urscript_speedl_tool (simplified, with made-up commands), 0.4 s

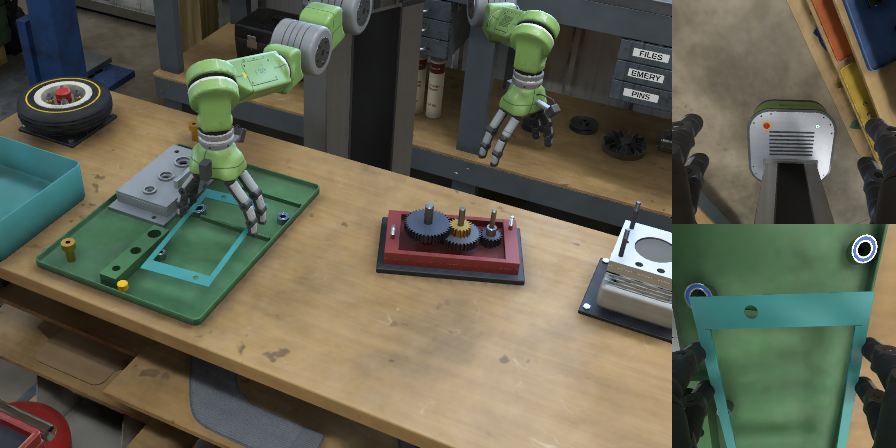R -185 918 1262, 0 100 -1, 93 0 -37, 122, tips 18 -70 147, 18 69 147, -18 69 147, -18 -69 147. L 395 953 1564, 0 100 0, -84 0 -54, 126, tips 18 74 147, 18 -74 147, -18 -74 147, -18 74 147. Base. Camera 984, 1 60 80, 100 -2 0

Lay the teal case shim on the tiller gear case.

right: speedl(in_tool([0.032, 0.093, -0.105, 0.00, -0.01, -0.52]), a=5)
right: rq_move(38)
right: set_thumb([0.000, 0.000, 0.000])
right: set_index([0.000, 0.000, 0.000])
right: set_middle([0.000, 0.000, 0.000])
right: set_ring([0.000, 0.000, 0.000])
left: speedl(in_tool([0.000, 0.000, 0.000, 0.00, 0.00, 0.00]), a=5)
left: rq_move(0)
left: set_thumb([0.000, 0.000, 0.000])
left: set_index([0.000, 0.000, 0.000])
left: set_middle([0.000, 0.000, 0.000])
left: set_ring([0.000, 0.000, 0.000])
set_base([0.000, 0.000, 0.000])
